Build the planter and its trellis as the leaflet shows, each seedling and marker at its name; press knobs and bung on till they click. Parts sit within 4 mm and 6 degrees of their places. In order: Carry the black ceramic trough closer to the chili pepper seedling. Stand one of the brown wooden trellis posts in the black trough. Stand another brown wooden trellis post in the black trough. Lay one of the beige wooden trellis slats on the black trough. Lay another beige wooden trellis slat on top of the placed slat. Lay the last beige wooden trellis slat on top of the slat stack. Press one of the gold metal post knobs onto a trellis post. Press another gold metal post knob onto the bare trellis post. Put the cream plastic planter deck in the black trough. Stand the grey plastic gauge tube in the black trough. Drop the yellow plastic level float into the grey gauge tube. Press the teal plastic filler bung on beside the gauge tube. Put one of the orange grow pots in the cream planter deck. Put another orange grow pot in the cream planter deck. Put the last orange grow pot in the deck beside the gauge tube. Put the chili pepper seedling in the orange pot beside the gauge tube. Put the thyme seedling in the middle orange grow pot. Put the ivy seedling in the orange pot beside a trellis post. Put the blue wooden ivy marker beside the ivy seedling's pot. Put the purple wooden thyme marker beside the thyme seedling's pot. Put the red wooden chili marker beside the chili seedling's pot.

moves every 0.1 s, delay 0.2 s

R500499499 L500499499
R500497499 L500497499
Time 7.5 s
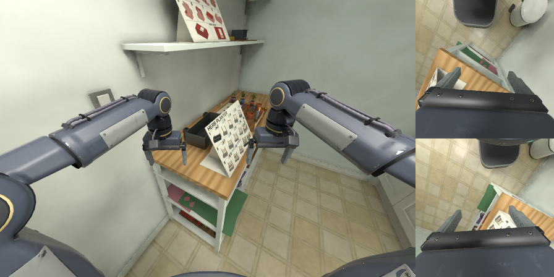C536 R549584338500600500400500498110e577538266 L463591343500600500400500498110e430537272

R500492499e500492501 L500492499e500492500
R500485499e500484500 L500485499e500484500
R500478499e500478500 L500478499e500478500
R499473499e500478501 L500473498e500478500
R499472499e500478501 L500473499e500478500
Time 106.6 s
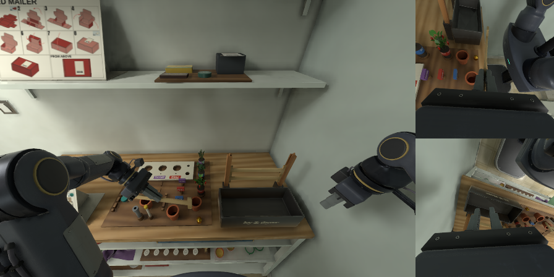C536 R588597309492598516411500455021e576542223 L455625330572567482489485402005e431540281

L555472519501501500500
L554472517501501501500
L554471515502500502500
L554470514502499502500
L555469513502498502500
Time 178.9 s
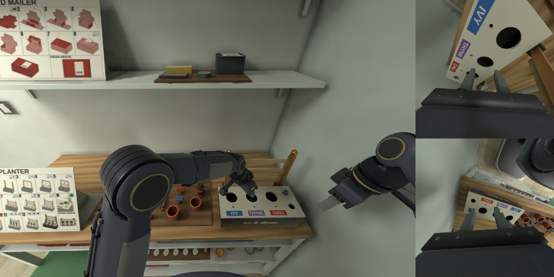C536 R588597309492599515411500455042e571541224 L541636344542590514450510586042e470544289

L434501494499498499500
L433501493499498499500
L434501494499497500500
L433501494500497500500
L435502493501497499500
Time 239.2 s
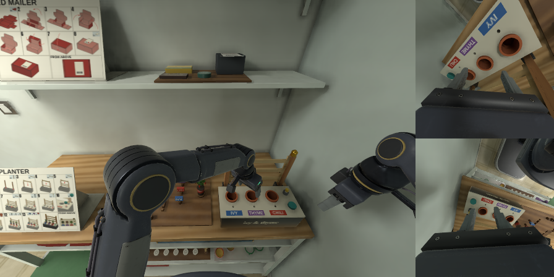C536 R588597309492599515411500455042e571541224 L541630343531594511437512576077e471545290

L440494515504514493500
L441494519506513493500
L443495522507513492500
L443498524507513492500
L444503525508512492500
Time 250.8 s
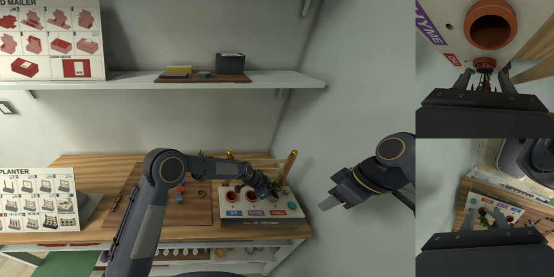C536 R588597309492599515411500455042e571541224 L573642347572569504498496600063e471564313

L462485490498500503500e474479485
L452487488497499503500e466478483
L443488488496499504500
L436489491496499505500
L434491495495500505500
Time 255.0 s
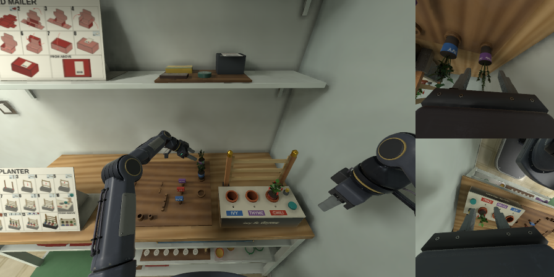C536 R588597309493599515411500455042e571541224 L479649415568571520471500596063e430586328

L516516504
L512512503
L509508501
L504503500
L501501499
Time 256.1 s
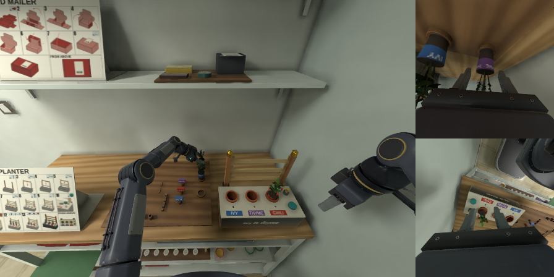C536 R588597309493599515411500455042e571541224 L490659418568571520471500596063e437595332

L500499499500500500496
hold
L500499499500500500496
hold
L500499499500500500496
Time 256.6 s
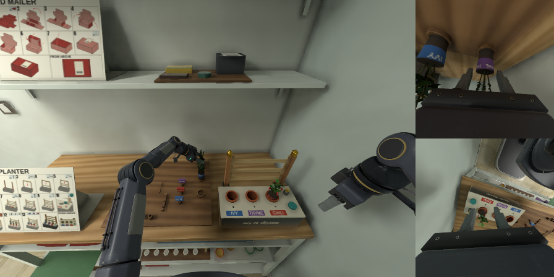C536 R588597309493599515411500455042e571541224 L490659418568571521471500596055e437594332

hold
L499499499500500500496
hold
L499499499500500500496
hold
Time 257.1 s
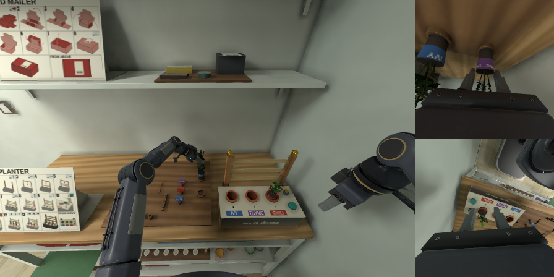C536 R588597309492599515411500455042e571541224 L490659418567571520471500596043e437595332

L500499499500500500496
hold
L500493498
L500482498
L504471495500500499500
L512466489500501498500
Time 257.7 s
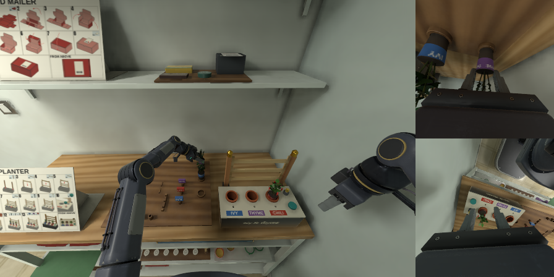C536 R588597309493599515411500455042e571541224 L490658418567571520471500596040e437594332

L521462479500502496500
L527459470500502495500
L528459461500503495500
L526464454500503497500
L521471446499503498500e492458470
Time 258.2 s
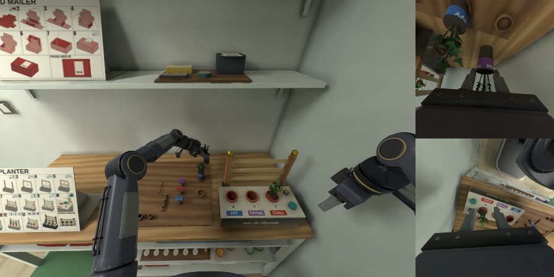C536 R588597309492599515411500455042e571541224 L499639409572567519473501596040e436580326

L514479440498504499500e490460467
L508485436499504500500
L505489433499503502500
L506492433499503503500
L510493436499503503500
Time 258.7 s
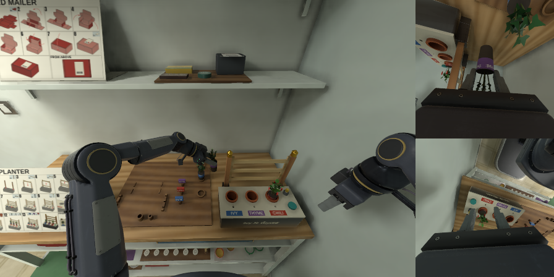C536 R588597309492599515411500455042e571541224 L508628379574566515478503598040e430559310

L519494442500502504500
L530496449500500504500
L543499460500499503500
L552504474500498502500
L556507485500497501500
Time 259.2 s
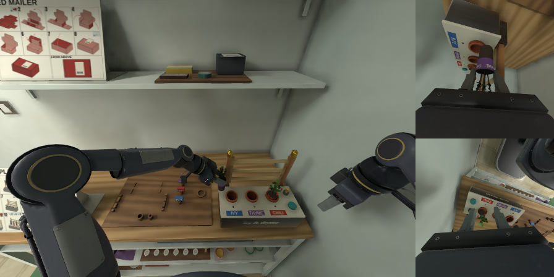C536 R588597309493599515411500455042e571541225 L518625350570570513480502598040e430546293

L551507494501497500500
L545506500501497500500
L539506502502497500500
L532504503502497499500
L522503503501497499500
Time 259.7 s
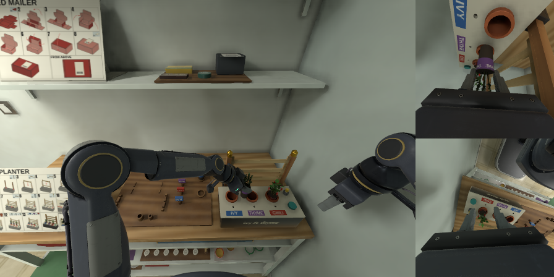C536 R588597309493599515411500455042e571541224 L545629346568571516475501597040e448545297

L512501502
L505500500
L500499499501500500500
hold
hold
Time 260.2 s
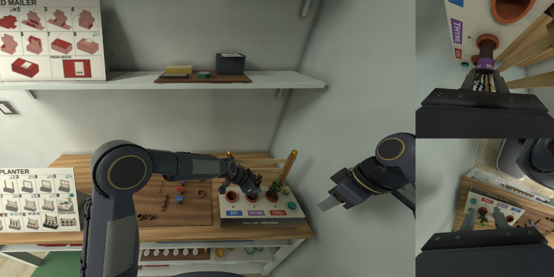C536 R588598309492599515411500455042e571541224 L553630347568571520472500596040e458547299

hold
hold
hold
L498499499
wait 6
L500508500500500501500
L501518500500500502500
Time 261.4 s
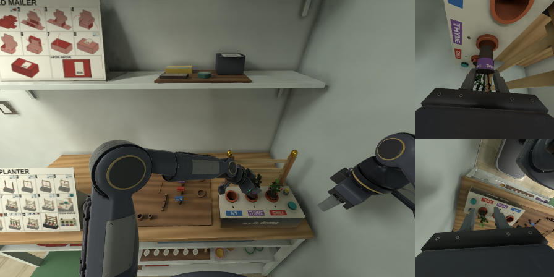C536 R588598309492599515411500455042e571541224 L553630347568571520472500596040e458547298

L501525500
L499525499
L498521499
L498515499
L499511499
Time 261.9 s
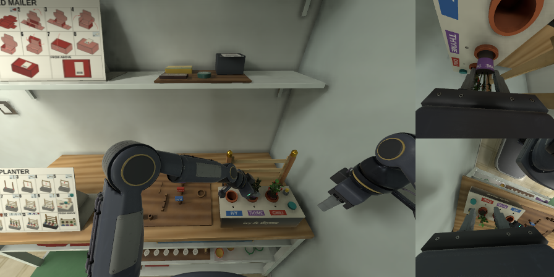C536 R588598309492599515411500455042e571541224 L554639347566572520472499596040e460551303

L499508498
hold
hold
L499500499499500500523
hold
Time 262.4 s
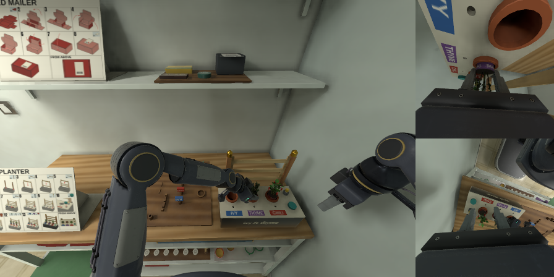C536 R588598309492599515411500455042e571541224 L553645347567572520472499596040e461553306

hold
hold
hold
hold
L498498499
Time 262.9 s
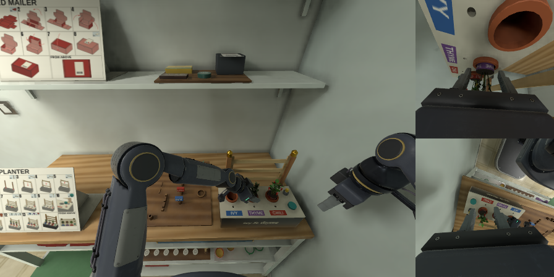C536 R588598309492599515411500455042e571541224 L553645347567572519472500596063e460554307

L491491497501500500500
L484484495
L479480494500500500500
L476482493499501501500e481487484
L470486494497503502500e477490486
L463492494495505503500e474493491
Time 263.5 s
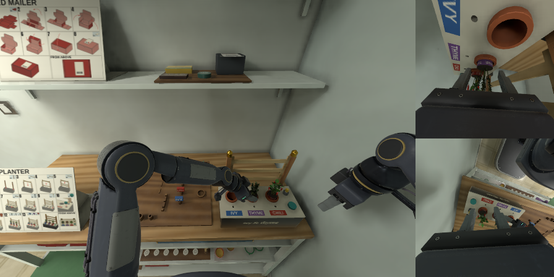C536 R588597309492599515411500455042e571541224 L548640346566572520472499596063e455550303

L451496498494506504500
L442499501494506504500
L437503509495505503500
L437506516496504502500
L440508525
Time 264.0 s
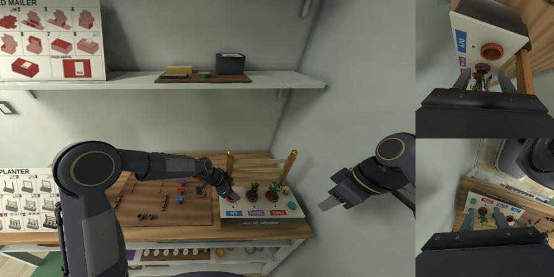C536 R588598309492599515411500455042e571541224 L527636344564577509479506598063e441546298

L443508530499502501500
L445508533
L447508535501502500500
L449508538502501499500
L452508541502501498500e487521518
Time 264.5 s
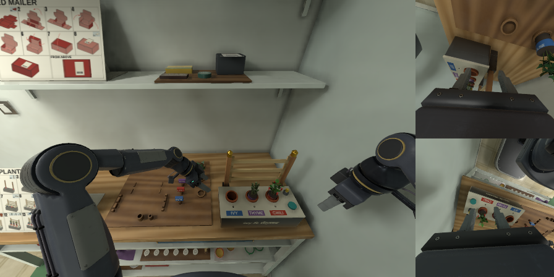C536 R588597309492599515411500455042e571541224 L497640357562578503484509598063e426551299

L463508543503503497500
L475508544505504496500
L490507541505505495500
L502505535505505495500
L508504527504505496500
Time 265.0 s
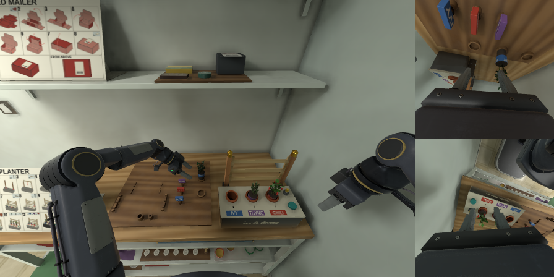C536 R588597309493599515411500455042e571541224 L475644379566575503489505599063e419563309

L508502517503503497500
L505500508501502498500
hold
hold
hold
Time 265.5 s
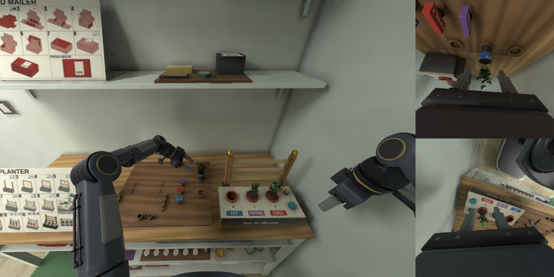C536 R588597309493599515411500455042e571541224 L477646391571571502497500600063e421575319

L500499499
hold
L501499499
hold
hold
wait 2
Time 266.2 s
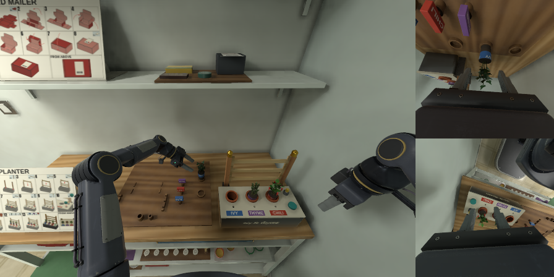C536 R588597309493599515411500455042e571541224 L477646391571571502497500600063e421575319

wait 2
L507506499
L514513499
L520519499
L520521500
L520521499
L517517499
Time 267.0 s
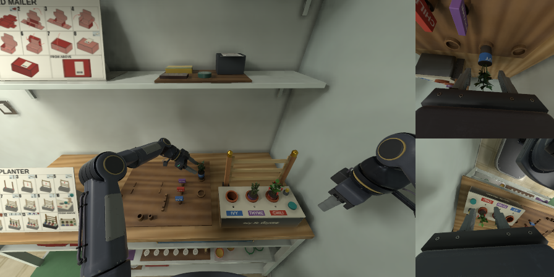C536 R588597309493599515411500455042e571541224 L483652391571571502497500600063e423577321

L514512499
L509508499
L504504499
L501501499
hold
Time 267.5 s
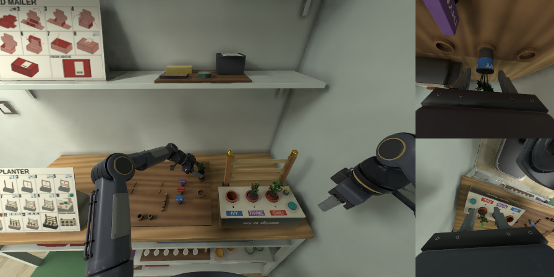C536 R588597309493599515411500455042e571541224 L491659391571571502497500600063e426581324

hold
L500499499501500500496
hold
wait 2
L499499499500500500496
hold
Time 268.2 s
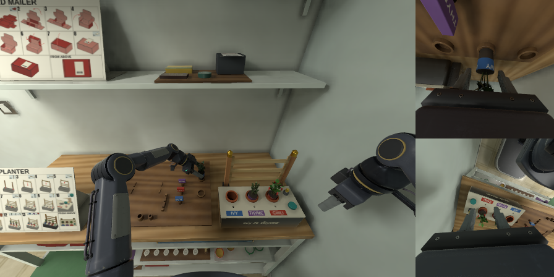C536 R588597309493599515411500455042e571541224 L491660391571571503497500600059e426581325

L499499499500500500496
hold
L500499499500500500496
hold
L500499499500500500496
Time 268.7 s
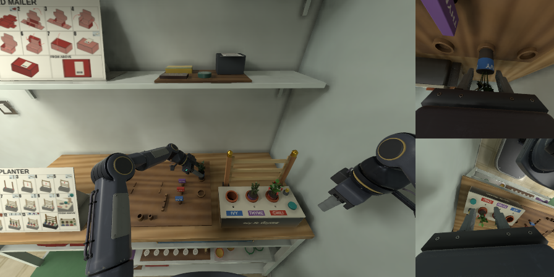C536 R588597309493599515411500455042e571541224 L491660391571571502497500600051e426581324

hold
L500500499500500500496
hold
L500494499
L500484499
L501476496
